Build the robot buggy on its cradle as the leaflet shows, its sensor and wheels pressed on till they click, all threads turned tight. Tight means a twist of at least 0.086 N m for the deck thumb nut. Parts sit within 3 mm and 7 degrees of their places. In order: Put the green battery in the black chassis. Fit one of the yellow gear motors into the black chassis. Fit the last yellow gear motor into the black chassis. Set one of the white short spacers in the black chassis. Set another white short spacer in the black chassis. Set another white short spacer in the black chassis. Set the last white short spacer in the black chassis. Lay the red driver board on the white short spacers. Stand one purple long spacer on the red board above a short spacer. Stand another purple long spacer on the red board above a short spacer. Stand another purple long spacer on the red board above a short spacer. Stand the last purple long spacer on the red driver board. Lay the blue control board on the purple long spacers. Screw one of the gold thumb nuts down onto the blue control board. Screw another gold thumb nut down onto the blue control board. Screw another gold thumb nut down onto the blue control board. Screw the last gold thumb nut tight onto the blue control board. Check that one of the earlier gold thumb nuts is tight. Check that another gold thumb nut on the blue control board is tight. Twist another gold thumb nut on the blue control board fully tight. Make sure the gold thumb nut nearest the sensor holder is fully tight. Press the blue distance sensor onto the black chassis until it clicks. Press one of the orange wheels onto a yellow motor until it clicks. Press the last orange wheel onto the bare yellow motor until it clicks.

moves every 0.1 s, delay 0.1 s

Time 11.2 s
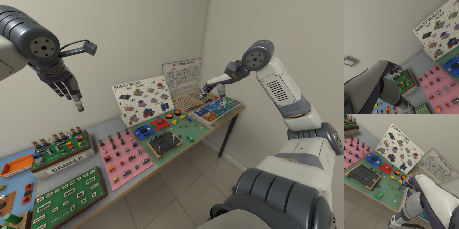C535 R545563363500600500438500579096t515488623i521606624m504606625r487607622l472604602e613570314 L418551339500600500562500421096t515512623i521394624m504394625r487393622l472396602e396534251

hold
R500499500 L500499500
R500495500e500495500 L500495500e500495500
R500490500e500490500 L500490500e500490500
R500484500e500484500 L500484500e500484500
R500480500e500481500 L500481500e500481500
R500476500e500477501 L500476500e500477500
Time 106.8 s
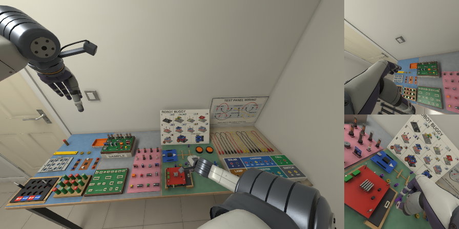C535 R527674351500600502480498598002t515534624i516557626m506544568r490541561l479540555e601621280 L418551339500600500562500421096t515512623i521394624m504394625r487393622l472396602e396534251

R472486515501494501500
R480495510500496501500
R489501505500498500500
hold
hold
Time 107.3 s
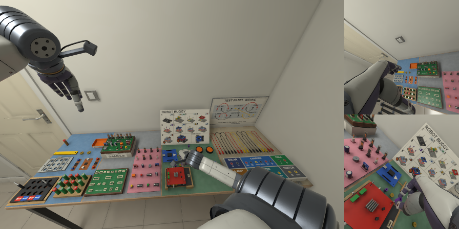C535 R517671356500600503474497596002t515534624i516557626m506544568r490541561l479540555e596623287 L418551339500600500562500421096t515512623i521394624m504394625r487393622l472396602e396534251

hold
R500501500
R500502499500499501500
R500503499
R501503500
R500503500
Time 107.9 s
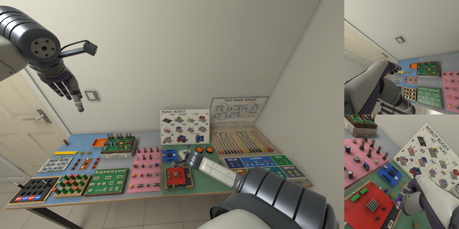C535 R517672355499600503473497596002t515534624i516557626m506544568r490541561l479540555e596623287 L418551339500600500562500421096t515512623i521394624m504394625r487393622l472396602e396534251

R500503500
R500504500
R500505500
R500506500
R500506500
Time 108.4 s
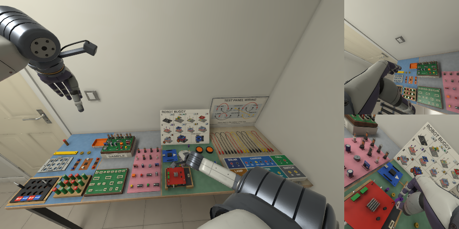C535 R517674355499600503473497596002t515534624i516557626m506544568r490541561l479540555e596624286 L418551339500600500562500421096t515512623i521394624m504394625r487393622l472396602e396534251

R500506500
R500506500
R500506500
R500506500
R500506500
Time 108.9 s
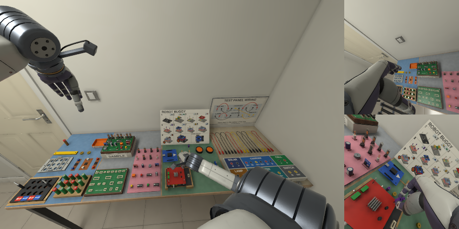C535 R518677355499600503473497596002t515534624i516557626m506544568r490541561l479540555e595625285 L418551339500600500562500421096t515512623i521394624m504394625r487393622l472396602e396534251

R500506500
R500506500
R500505500
R500503500
R500502500
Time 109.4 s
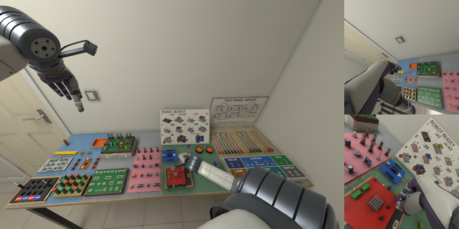C535 R517680355499600503473497596002t515534624i516557626m506544568r490541561l479540555e594625284 L418551339500600500562500421096t515512623i521394624m504394625r487393622l472396602e396534251

R500502500t500503499i501496499
Rt500499500i500499500
Rt500498500i500502500
Rt500496500i499504500
Rt500494500i499509499m500500502r500500501l500500501
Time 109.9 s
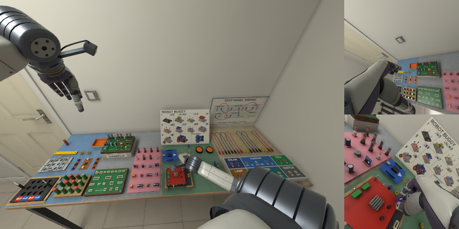C535 R517680356499600503473497596004t515532624i516558626m506544568r490541561l479540555e594625284 L418551339500600500562500421096t515512623i521394624m504394625r487393622l472396602e396534251

Rt500496500i499507499m500499503r500500502l500499502
Rt500501500i500504499m500499504r500500503l500499504
Rt500502500i499500500r500500503
Ri500499500m500500502
Rm500501502r500500502l500500501
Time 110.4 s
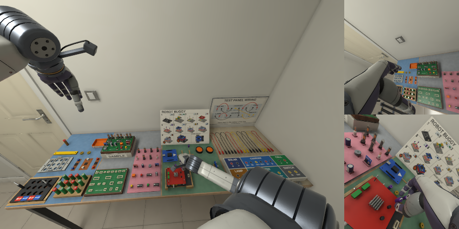C535 R517680355499600503473497596009t515530624i515564625m506543573r490541565l479539559e594625284 L418551339500600500562500421096t515512623i521394624m504394625r487393622l472396602e396534251

hold
hold
R500491501e504496505
R501483502500499500500t500499500i500501500
R505485508500495500500
R509495513499491499500
